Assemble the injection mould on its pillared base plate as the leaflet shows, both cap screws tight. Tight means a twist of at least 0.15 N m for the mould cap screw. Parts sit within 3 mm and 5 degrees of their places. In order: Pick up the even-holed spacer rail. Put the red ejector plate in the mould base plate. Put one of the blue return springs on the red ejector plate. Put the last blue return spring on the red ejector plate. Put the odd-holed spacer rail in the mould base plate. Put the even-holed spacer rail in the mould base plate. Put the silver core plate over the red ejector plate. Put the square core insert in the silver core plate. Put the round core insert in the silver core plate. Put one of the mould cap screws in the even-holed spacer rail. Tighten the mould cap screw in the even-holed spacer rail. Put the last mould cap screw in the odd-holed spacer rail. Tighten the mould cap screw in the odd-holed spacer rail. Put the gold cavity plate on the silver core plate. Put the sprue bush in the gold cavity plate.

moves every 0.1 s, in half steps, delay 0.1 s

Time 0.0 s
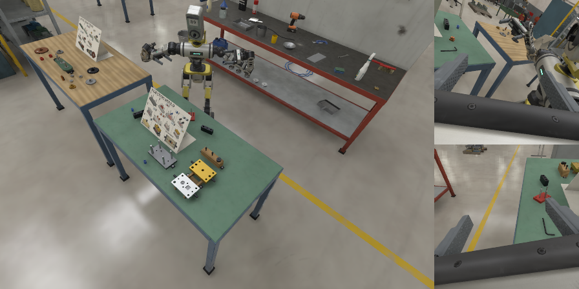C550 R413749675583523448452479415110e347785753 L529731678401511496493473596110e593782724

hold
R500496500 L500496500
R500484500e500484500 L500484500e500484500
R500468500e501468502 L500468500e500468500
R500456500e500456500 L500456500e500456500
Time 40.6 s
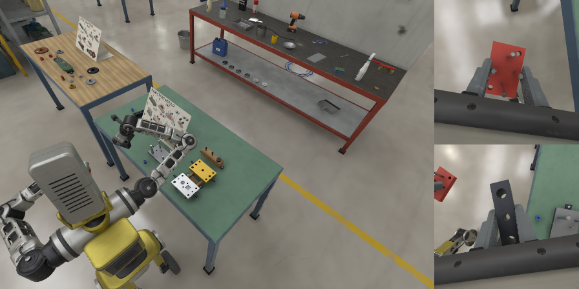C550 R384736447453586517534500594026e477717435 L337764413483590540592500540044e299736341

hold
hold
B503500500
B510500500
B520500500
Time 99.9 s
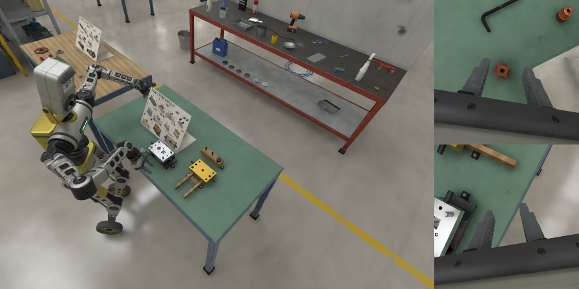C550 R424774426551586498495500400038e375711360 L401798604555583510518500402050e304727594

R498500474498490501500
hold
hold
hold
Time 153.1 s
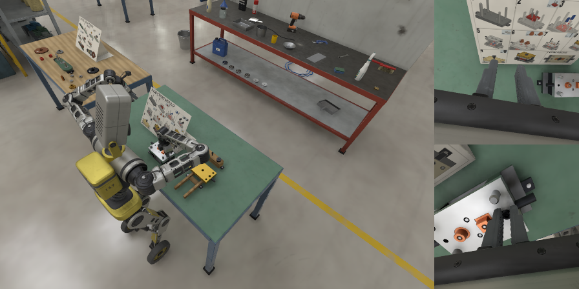C550 R439791468500600501535501406012e495724423 L384734540540587530559500419028e302723509

R498500496498612501500e502496499
R499500498498604501510
R499500498498566501506
hold
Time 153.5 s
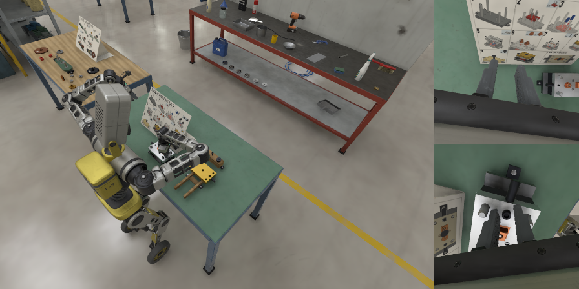C550 R439791467500600500470500405021e495724423 L384734540540586530559500419028e301722508

R500500500500504500500
R500500500500494500500
R499500498500454500500
R500500500500412500500
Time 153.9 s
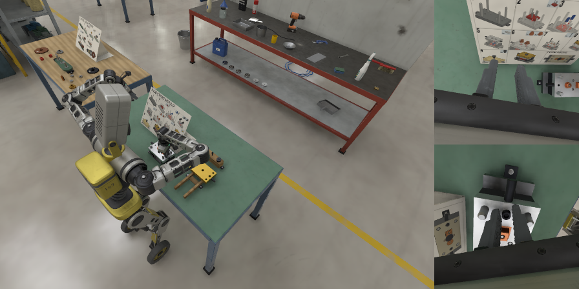C550 R439791467500600500478500402018e495724423 L384734540540586530559500419028e301723508

R500500500500392500500
R500500500500388500500
R500500500500388500500
R500500500500388500500
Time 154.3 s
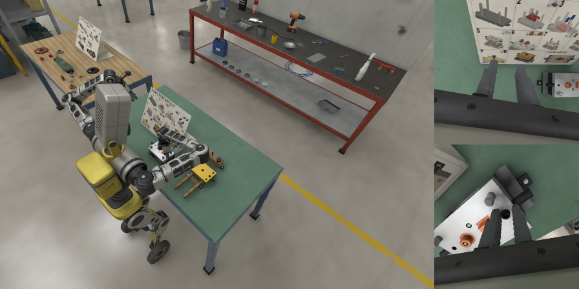C550 R439791467500600500556500417018e495724423 L384734540540586530559500419028e301723508

R500500500500388500500
R500500500500388500500
R500500500500388500500e498490501
R500500500500388500500
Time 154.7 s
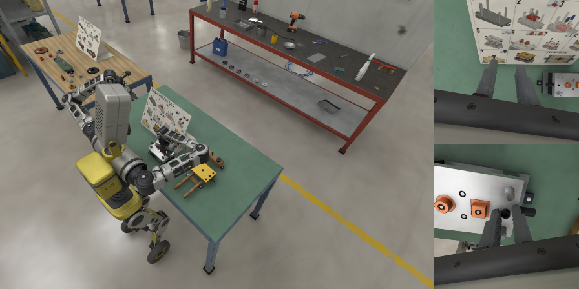C550 R439791467500600500597500475018e495724423 L384734540540586530559500419028e301723508

R500498500500388500500
R500498500500388500500
R500500500500388500500
R500500500500388500500
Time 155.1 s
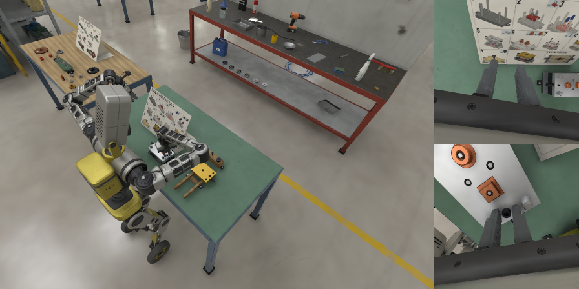C550 R439791467500600500584500554018e494723423 L384734540540586530559500419028e302723509

R500500500500388500500
R500500500500388500500
R500500500500388500500e500494500
R500500500500388500500
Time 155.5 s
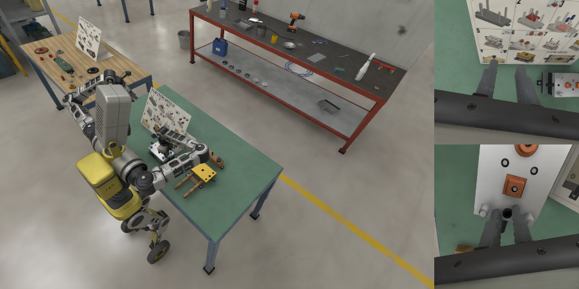C550 R439791467500600500517500599018e495723423 L384734540540586530559500419028e302723509

R500500500500386500500
R500502500500386500500
R500500500500388500500
R500500500500388500500
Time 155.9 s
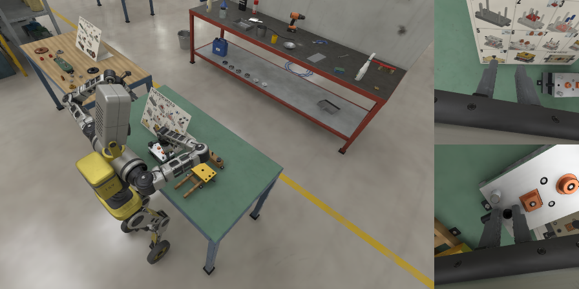C550 R439791467500600500431500572018e495723423 L384734540540587530559500419028e301723508

R500500500500388500500
R500500500500388500500
R500500500500388500500e500494500
R500500500500388500500
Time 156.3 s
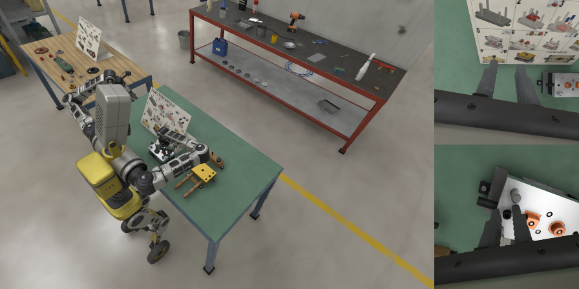C550 R439791467500600500400500508018e495723423 L384734540540586530559500419028e301723508

R500500500499388498500
R500500500500396500500
R500500500500434500500
R500500500
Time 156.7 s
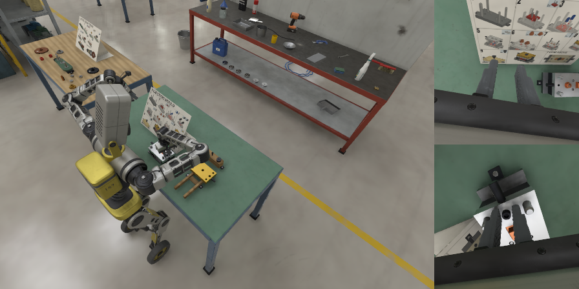C550 R439791467500600500423500436018e495723423 L384734540540586530559500419028e301723508

hold
R500500500500500500482
hold
hold
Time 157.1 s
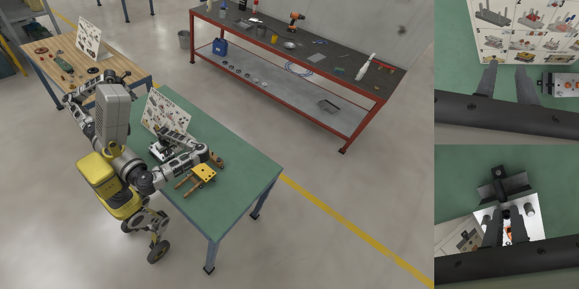C550 R439791467500600500426500433012e495723423 L384734540540587530559500419028e301723508

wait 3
R500500500500546500500
R500500500500592500500
R500500500500610500500e500498500
R500500500500612500500
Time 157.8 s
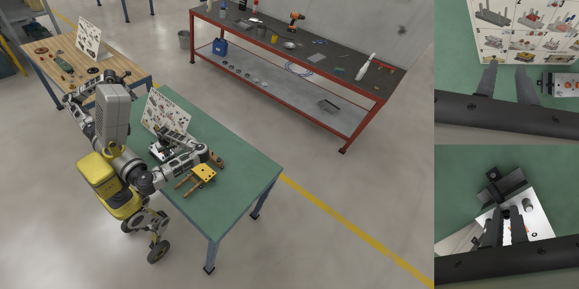C550 R439791467500600500408500460012e495723423 L384734540540586530559500419028e301723508

R500500500500612500500
R500500500500612500500
R502500499500612500500e498494501
R502500499500612500500
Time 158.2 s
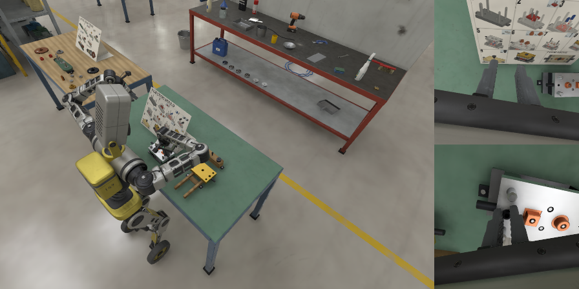C550 R439791467500600500409500541012e494723423 L384734540540586530559500419028e301723508

R502500499500612500500
R502500499500612500500
R502500499500612500500
R502500499500614500500
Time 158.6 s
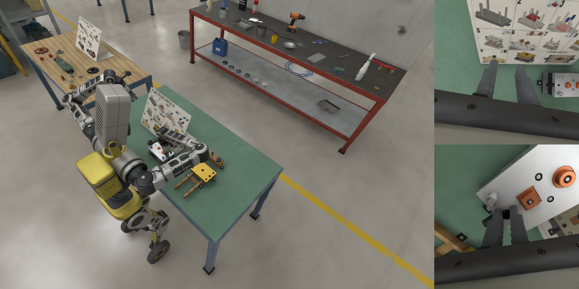C550 R439791467500600500468500595012e494723424 L384734540540586530559500419028e301723509

R504500498500614500500
R504500498500612500500
R503500496500612500500e503496496
R503500496500612500500
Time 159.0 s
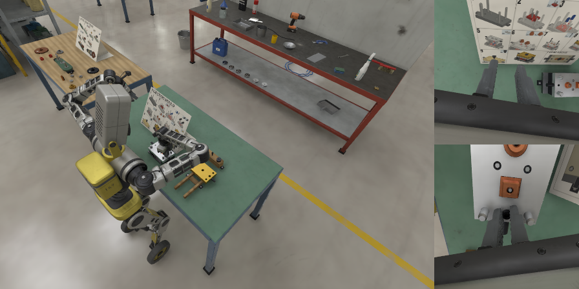C550 R439791468500600500548500587012e494724424 L384734540540586530559500419028e302723509

R503500496498612501500
R503500496497612499500
R503500496497612499500
R500500496498612501500
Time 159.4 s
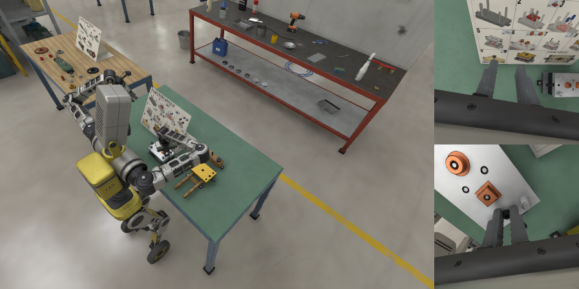C550 R439792468500600500599500513012e495724423 L384734540540587530559500419028e302723509

R500500496498612501500
R500500496498612501500e500494500
R500498496498612501500
R500498496498612501500
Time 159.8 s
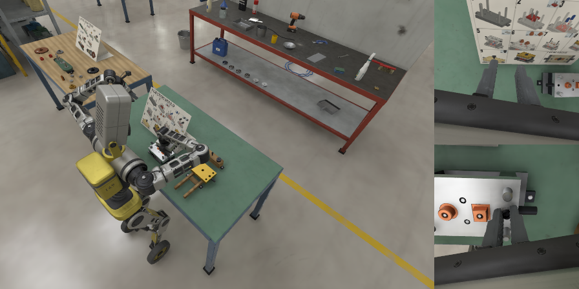C550 R439792468500600501583500444012e495724423 L384734540540586530559500419028e302723509

R500498496498612501500
R498498496498612501500
R498498496498612501500
R499498498498604501510
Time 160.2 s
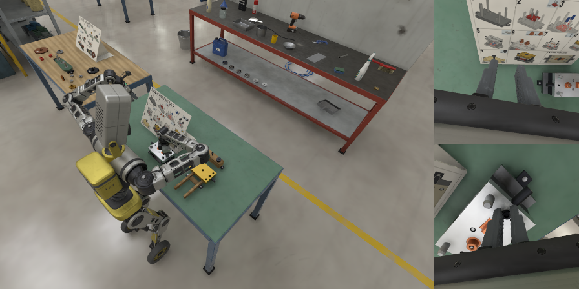C550 R439792468500600501515501401012e495724423 L384734540540587530559500419028e301723508

R499498498498566501506
hold
R500500500500504500500
R500500500500492500500
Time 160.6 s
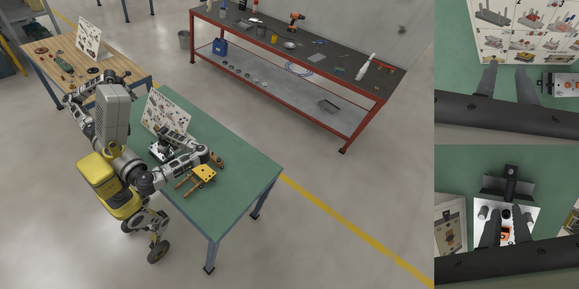C550 R439791467500600500465500406018e495725423 L384734540540586530559500419028e301723508

R499500498500454500500
R500500500500412500500e500492500
R500500500500392500500
R500500500500388500500
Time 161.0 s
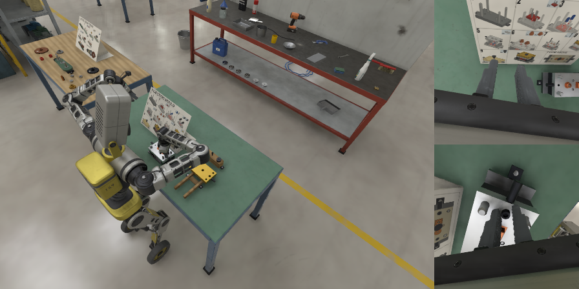C550 R439791467500600500497500400018e495724423 L384734540540586530559500419028e301723508

R500500500500388500500
R500500500500388500500
R498498501500388500500
R498498501500388500500
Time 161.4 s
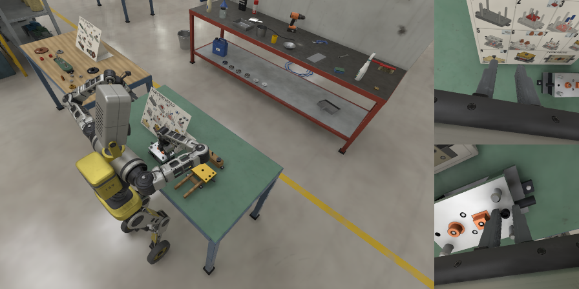C550 R439791467500600500572500430018e495724423 L384734540540587530559500419028e302723508

R500500500500388500500e500492500
R502500499500388500500
R500500500501388502500
R500500500501388502500
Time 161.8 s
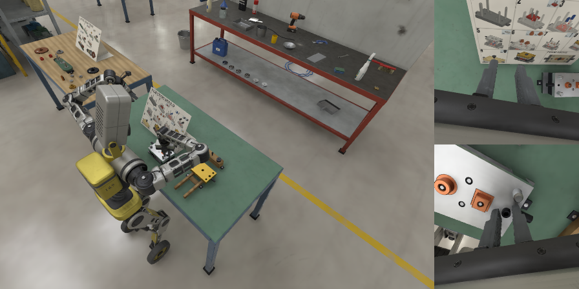C550 R439791467500600499600500506018e494723424 L384734540540587530559500419028e302723509

R500500500500388500500
R500500500500388500500
R500500500500388500500
R500500500500388500500e500490500
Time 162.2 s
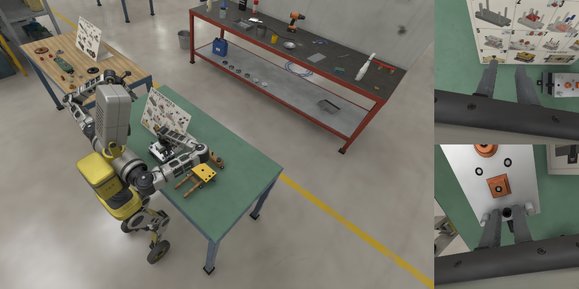C550 R439791467500600500555500584018e495724423 L384734540540586530559500419028e302723509

R500500500500388500500
R500500500500388500500
R500500500500388500500
R500498500500388500500
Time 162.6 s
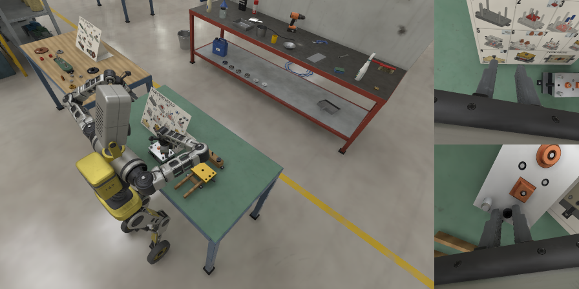C550 R439791467500600500476500597018e494723424 L384734540540586530559500419028e302723509

R500498500500388500500
R500500500500388500500
R500500500500388500500
R500500500500388500500e500494500
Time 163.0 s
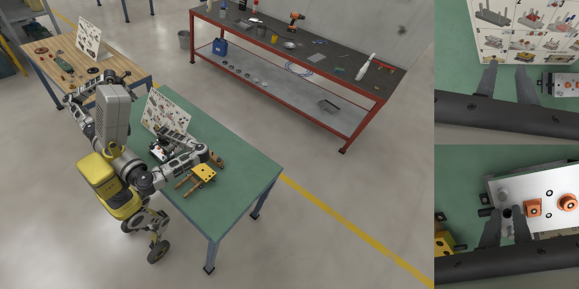C550 R439791467500600500417500556018e495723423 L384734540540586530559500419028e302723509

R500500500500388500500
R500500500500388500500
R500500500500388500500
R501500502500396500500
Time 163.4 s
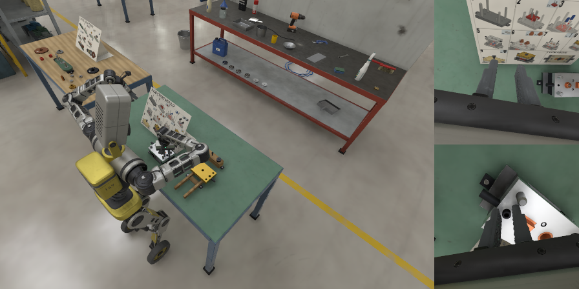C550 R439791467500600500406500467018e495722423 L384734540540586530559500419028e301723508

R500500500500434500500
R500500500500474500500
hold
R500500500500500500482
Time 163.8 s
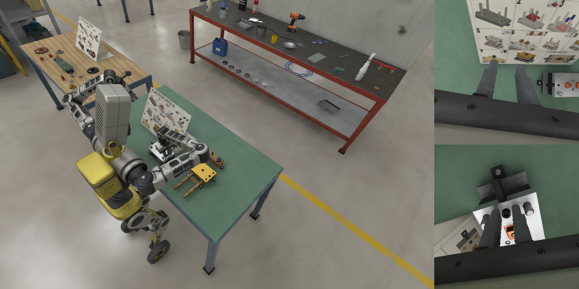C550 R439791467500600500426500433018e495723423 L384734540540586530559500419028e301723508

hold
hold
hold
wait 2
R499500498500542500500
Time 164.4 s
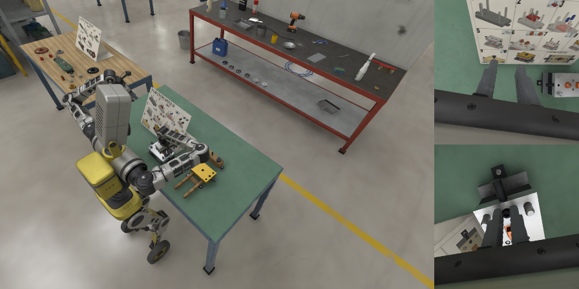C550 R439791467500600500426500433012e495723423 L384734540540587530559500419028e301723508

R499500498500584500500
R500500500500602500500e500494500
R500500500500602500500
R500500500498602501500
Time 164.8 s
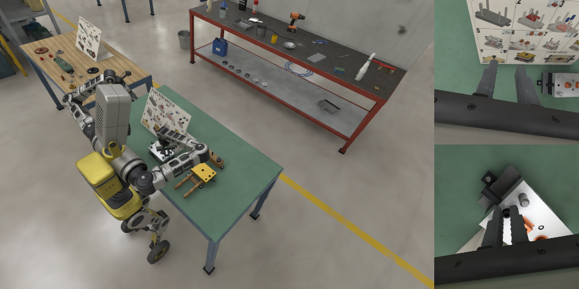C550 R439791467500600501401500485012e495722423 L384734540540586530559500419028e301723508

R500500500498602501500
R502500499500602500500
R502500499500602500500
R502500499500602500500
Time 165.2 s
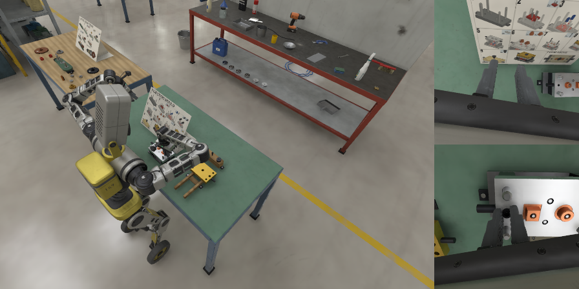C550 R439791467500600500417500556012e494723424 L384734540540586530559500419028e301723508

R502500499500602500500
R502500499500600500500e498492501
R502500499500600500500
R502500499499602498500
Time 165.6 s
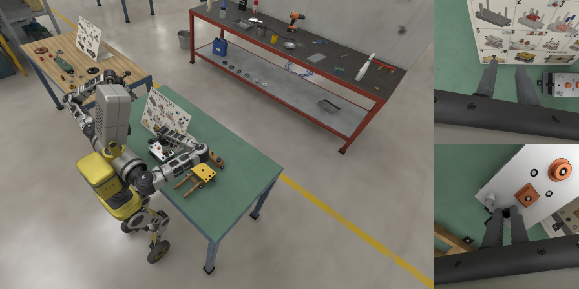C550 R439791467500600500477500597012e495723423 L384734540540586530559500419028e301723508

R502500499499602498500
R503500496500602500500
R503500496500596500500
R503500496500560500500
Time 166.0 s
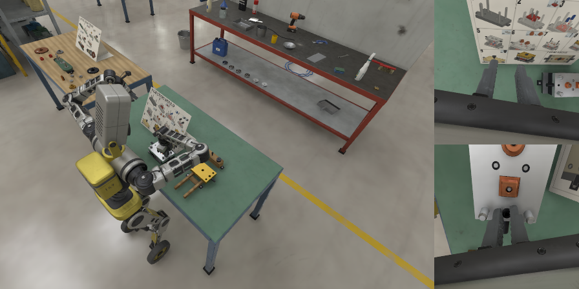C550 R439791468500600501550500587012e495723423 L384734540540587530559500419028e302723508

R503500496497522499500
hold
hold
R503500496499524498500
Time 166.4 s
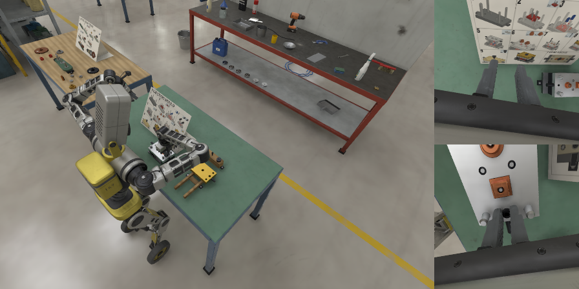C550 R439791468500600500565500576012e495723423 L384734540540586530559500419028e302723508

R503500496499550498500
R501500497499562498500
R501500497500562500500
R501500497500562500500
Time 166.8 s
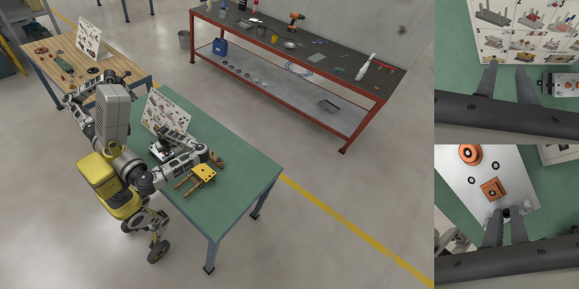C550 R439791468500600500587500549012e495723423 L384734540540587530559500419028e302723509

R501500497498564501500e498492501
R501500497498564501500
R501500497500564500500
R501500497499562498500
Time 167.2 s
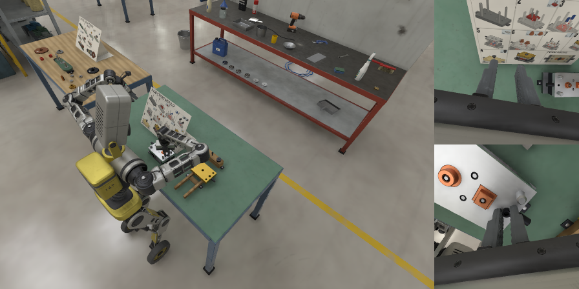C550 R439791467500600500600500498012e495722423 L384734540540587530559500419028e302723509

R500500500499562498500
R501500502500562500500
R501500502500560500500
R502500499500540500500
